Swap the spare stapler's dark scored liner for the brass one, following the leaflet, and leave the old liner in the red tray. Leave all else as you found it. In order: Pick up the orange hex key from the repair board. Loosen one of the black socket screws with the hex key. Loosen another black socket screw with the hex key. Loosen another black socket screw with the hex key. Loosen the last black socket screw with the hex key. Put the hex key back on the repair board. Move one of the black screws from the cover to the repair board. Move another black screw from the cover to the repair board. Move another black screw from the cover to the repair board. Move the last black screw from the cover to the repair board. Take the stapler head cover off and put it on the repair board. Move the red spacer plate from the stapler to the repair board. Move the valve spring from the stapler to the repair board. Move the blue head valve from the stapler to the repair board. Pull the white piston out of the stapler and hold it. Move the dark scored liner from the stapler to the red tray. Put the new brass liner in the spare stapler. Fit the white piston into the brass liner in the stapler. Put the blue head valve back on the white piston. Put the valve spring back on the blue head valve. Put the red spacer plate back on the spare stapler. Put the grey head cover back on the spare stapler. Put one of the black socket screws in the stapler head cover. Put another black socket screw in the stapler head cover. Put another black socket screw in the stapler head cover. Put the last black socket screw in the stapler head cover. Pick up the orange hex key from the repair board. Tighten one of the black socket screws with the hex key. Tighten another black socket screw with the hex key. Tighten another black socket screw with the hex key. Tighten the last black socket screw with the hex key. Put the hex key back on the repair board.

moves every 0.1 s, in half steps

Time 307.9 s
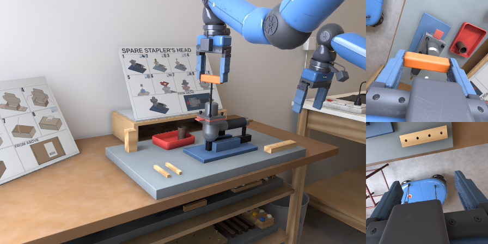C516 R602558500489598517584500555094e661524434 L524535494500600501432499573075e556496422

L500502500498608500500
L500502500498606500500
L500502498500604500500
L500502498500604500500
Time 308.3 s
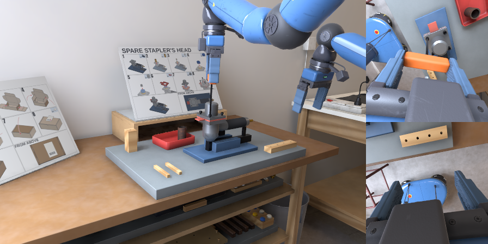C516 R602558500489598517584500555094e661524434 L524535494500600501507499600075e556496422

L500502500498604500500
L500502500498606500500
L498502498500606500500
L498502498500604500500
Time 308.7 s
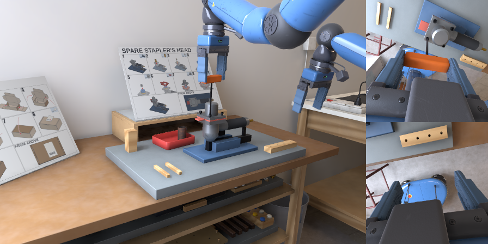C516 R602558500489598517584500555094e661524434 L524535494500600500578500563075e556496422

L500502500500604500500
L500502500498604500500
L500502500498606500500
L500502500500606500500
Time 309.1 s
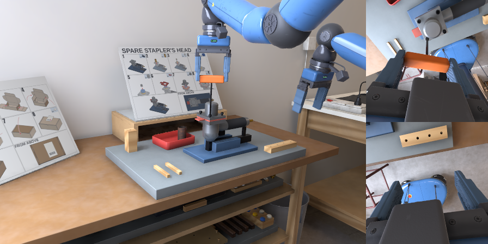C516 R602558500489598517584500555094e661524434 L524535494500600500599500487075e556495423

L500502500500604500500
L500502500500604500500
L500502500500606500500
L500502500500606500500
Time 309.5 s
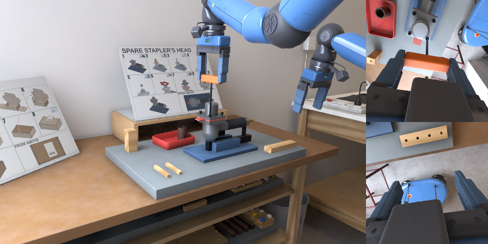C516 R602558500489598517584500555094e661524434 L524535494500600500558500419075e556495423

L500502500500604500500
L502502500500604500500
L502502500500606500500
L502502500500606500500
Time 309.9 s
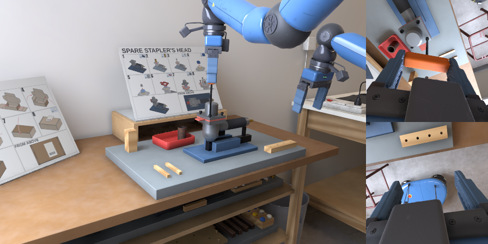C516 R602558500489598517584500555094e661524434 L524535494500600500481500402075e556495423

L500502500500604500500
L500502500500604500500
L500502500500598500500
L502496500500560500500
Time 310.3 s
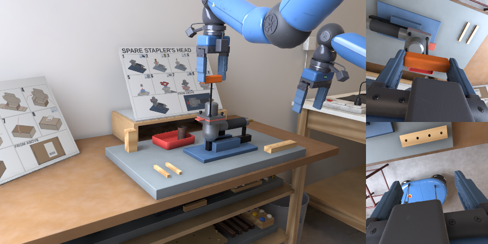C516 R602558500489598517584500555094e661524434 L524535494500600500420500440075e556495423

L500488500500512500500
L500488500500458500500
L500490500500414500500
L502496498500398500500
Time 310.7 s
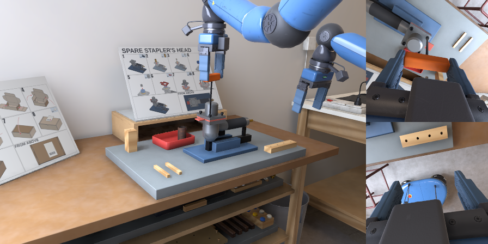C516 R602558500489598517584500555094e661524434 L524534494500600500451500413075e556495423

L500498498500396500500
L500500498500396500500
L500500500500394500500
L500500500500394500500
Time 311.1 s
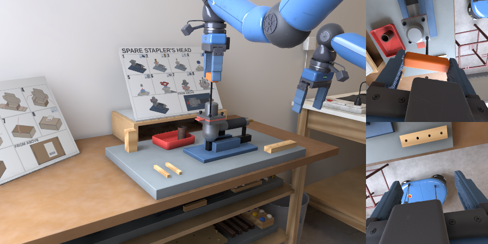C516 R602558500489598517584500555094e661524434 L524534494500600500530500404075e556495423

L500498500500396500500
L500498498500396500500
L500498498500396500500
L500500498500396500500
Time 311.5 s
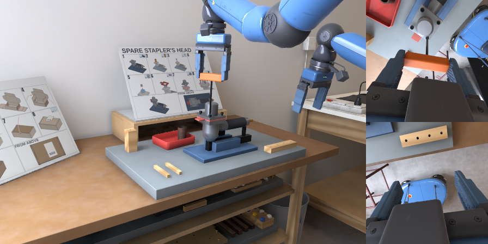C516 R602558500489598517584500555094e661524434 L524534494500600500590500455075e556495423

L500500500500396500500
L500500500502394500500
L500498500502394500500
L502498498500396498500
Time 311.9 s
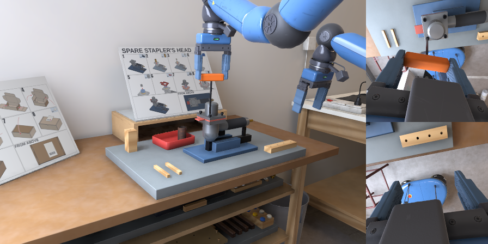C516 R602558500489598517584500555094e661524434 L524534494500600500594500535075e556495423

L502498498500396498500
L500500500500394500500
L500500500500396500500
L502498500500396500500
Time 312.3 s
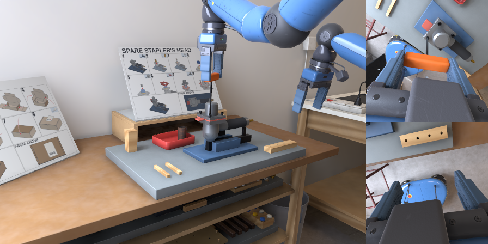C516 R602558500489598517584500555094e661524434 L524534494500600500539500592075e555495423

L502498500500394500500
L502500500500396500500
L500500500500396500500
L500498500500394500500
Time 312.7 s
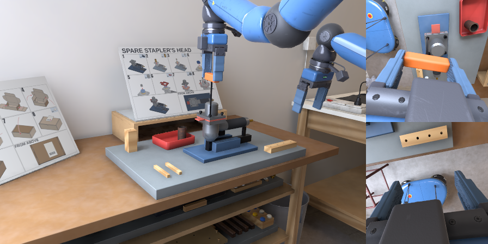C516 R602558500489598517584500555094e661524434 L524534494500600500460500592075e556495423

L500498500500394500500
L500498500502396500500
L500500500502402500500
L502504500500440500500
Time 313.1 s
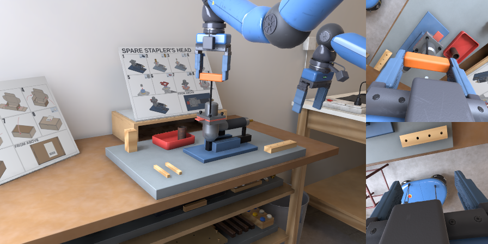C516 R602558500489598517584500555094e661524434 L524534494500600501408500540075e556495423

L502508498
L500508498500498500500
L500508500
hold
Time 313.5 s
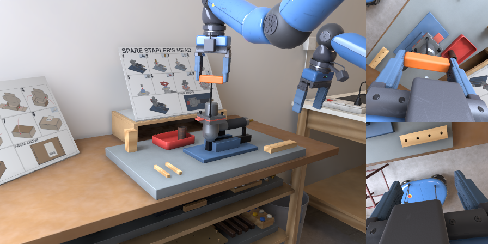C516 R602558500489598517584500555094e661524434 L524535494500600500407500537075e556496423

hold
hold
L500502500500544500500
L500502500500590500500
L500502498500606500500
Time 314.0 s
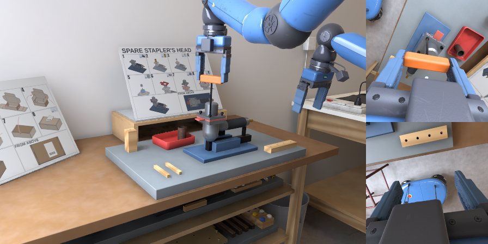C516 R602558500489598517584500555094e661524434 L524535494500600500425500566075e556496423

L500502498500606500500
L500502498500606500500
L500502500498606500500
L500502500498606500500
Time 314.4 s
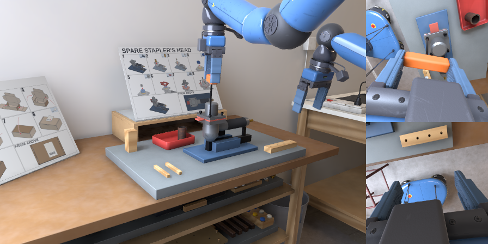C516 R602558500489598517584500555094e661524434 L524535494500600500496500600075e556496423

L500502498500606500500
L500502498500606500500
L500502500500604500500
L500502500500604500500
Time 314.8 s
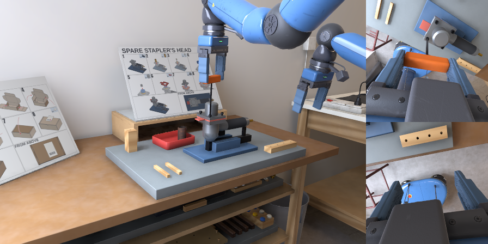C516 R602558500489598517584500555094e661524434 L524536494500600500570500571075e556496422

L500502500500606500500
L500502500500606500500
L500502500500604500500
L500502500500604500500
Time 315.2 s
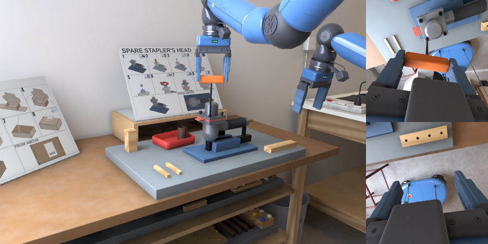C516 R602558500489598517584500555094e661524434 L524536494500600500600500498075e556496422

L500502500500606500500
L500502500500606500500
L500502500500604500500
L502502500500604500500
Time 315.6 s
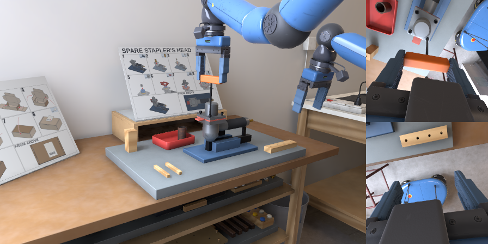C516 R602558500489598517584500555094e661524434 L524536494500600500567500426075e555495423

L502502500500604502500
L502502500500604500500
L500502500500606500500
L500502500500606500500
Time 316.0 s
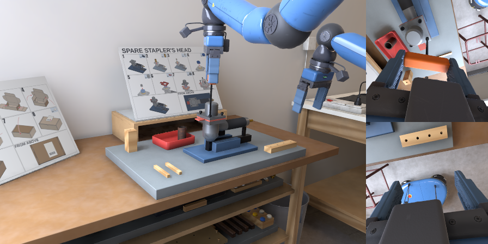C516 R602558500489598517584500555094e661524434 L524536494500600500492500400075e556496423

L502502500500604500500
L502502500500604500500
L502502500500598500500
L500496500500560500500
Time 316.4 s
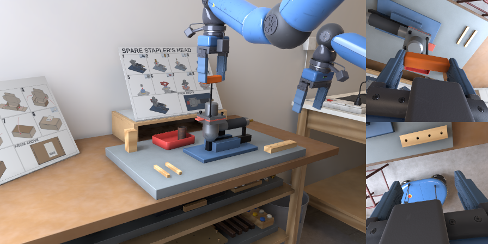C516 R602558500489598517584500555094e661524434 L524536494500600500423500436075e556496423

L500488500500514500500
L500488500500458498500
L500490500500414500500
L502496498500398500500
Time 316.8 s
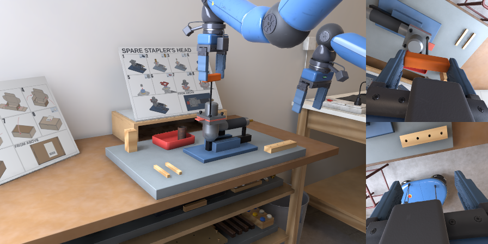C516 R602558500489598517584500555094e661524434 L524534494500600500442500418075e556495423

L502498498500396500500
L500500498500396500500
L498500500500396500500
L498500500500394500500
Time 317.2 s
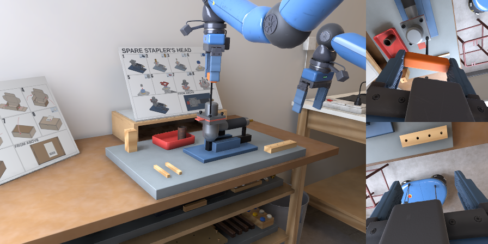C516 R602558500489598517584500555094e661524434 L524534494500600500519500402075e556495423

L500500500500394500500
L502498498500396498500
L502498498500396498500
L500498498500394500500
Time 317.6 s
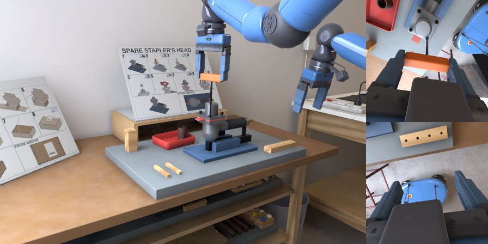C516 R602558500489598517584500555094e661524434 L524534494500600500585500447075e555495423

L500498500500396500500
L500500500500396500500
L500500500500396500500
L502500500500396500500
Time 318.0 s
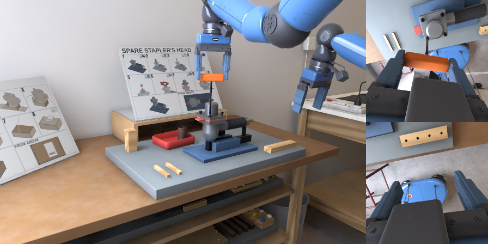C516 R602558500489598517584500555094e661524434 L524534494500600500597500525075e556495423

L502498498500394500500
L500498498500394500500
L500498500500396500500
L500500500502396500500
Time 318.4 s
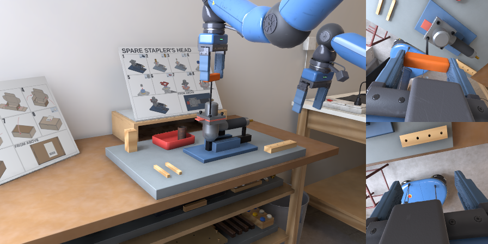C516 R602558500489598517584500555094e661524434 L524534494500600500548500588075e556495423

L502500500502396500500
L502500500500394498500
L502498500500396498500
L500498500500396500500
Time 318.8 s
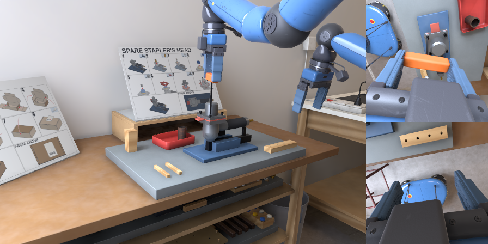C516 R602558500489598517584500555094e661524434 L524534494500600500469500595075e556495423

L500498500500394500500
L500498500500394500500
L500500500500404500500
L500504500500440500500
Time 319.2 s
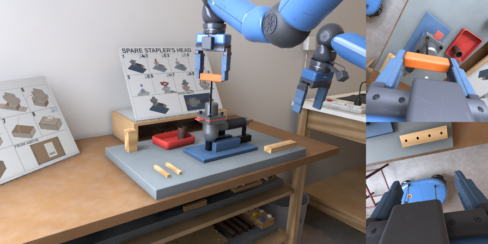C516 R602558500489598517584500555094e661524434 L524534494500600500411500545075e556495423

L500508500
L502508498
L502506498
L502504500500500500500
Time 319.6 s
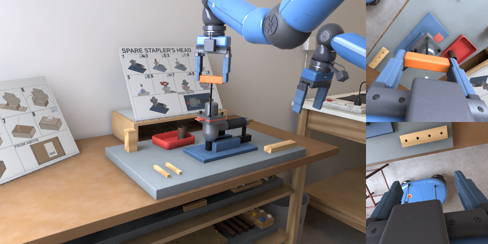C516 R602558500489598517584500555094e661524434 L524536494500600500407500537075e556496422

hold
L500502500
hold
L500502500500508500500
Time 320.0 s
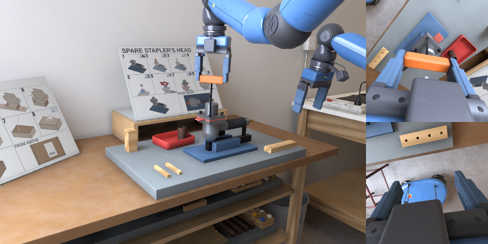C516 R602558500489598517584500555094e661524434 L524536494500600500407500537075e556496423

L500502498500544500500
L500502498500584500500
L500502498500602500500
L500502500498606500500
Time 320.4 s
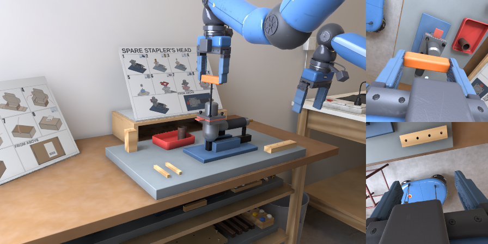C516 R602558500489598517584500555094e661524434 L524536494500600501439499579075e556496422

L500502500498606500500
L500502498500606500500
L500502498500606500500
L500502498500606500500
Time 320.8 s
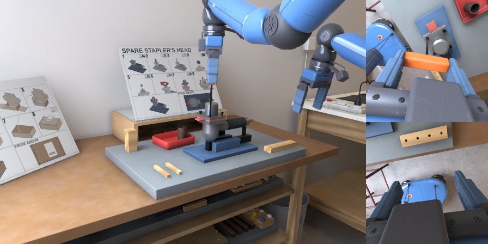C516 R602558500489598517584500555094e661524434 L524536494500600500517500599075e556496422

L498502500498604500500
L498502500498604500500
L500502500500606500500
L500502500500606500500
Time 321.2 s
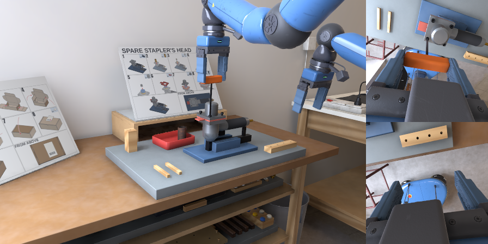C516 R602558500489598517584500555094e661524434 L524536494500600500583500555075e556496422

L500502500500604500500
L500502500500604500500
L500502500500606500500
L500502500500606500500
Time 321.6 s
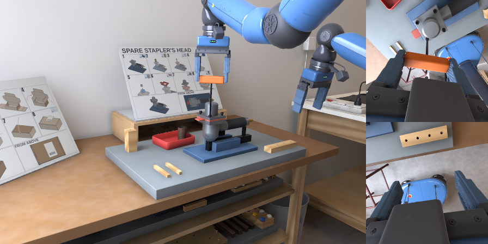C516 R602558500489598517584500555094e661524434 L524536494500600500597500477075e556496423

L500502500500604500500
L500502500500604500500
L500502500500604500500
L502502500500606500500
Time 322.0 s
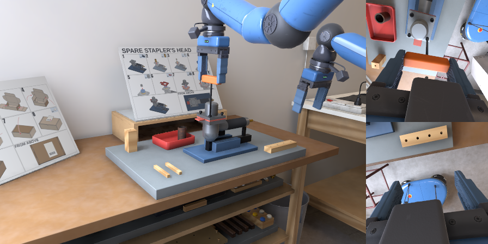C516 R602558500489598517584500555094e661524434 L524536494500600500551500414075e555495423

L502502500500606500500
L502502500500604500500
L502502500500604500500
L502502500500606500500
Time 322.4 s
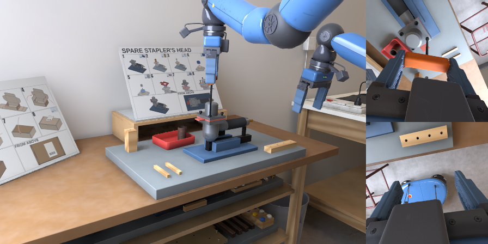C516 R602558500489598517584500555094e661524434 L524536494500600500472500404075e556496423

L500502500500606500500
L500502500500596500500
L500496500500558500500
L500488500500512500500
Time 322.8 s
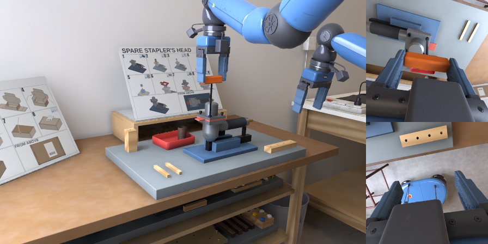C516 R602558500489598517584500555094e661524434 L524536494500600500419500442075e556496423

L500488500500458500500
L500490500500416500500
L502496498500398500500
L500498498500394500500
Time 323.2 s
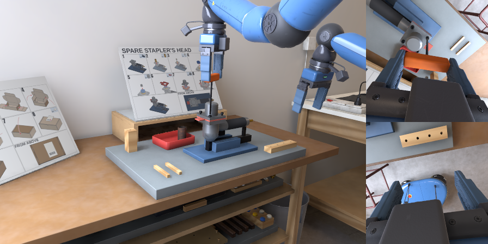C516 R602558500489598517584500555094e661524434 L524534494500600500460500408075e556495423

L500500498500396500500
L500500500500396500500
L500500500500396500500
L500498500500396500500
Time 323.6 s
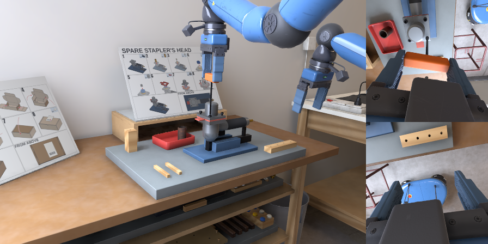C516 R602558500489598517584500555094e661524434 L524534494500600500539500408075e556495423

L500498498500396500500
L500498498500396500500
L500500498500394500500
L500500500500394500500
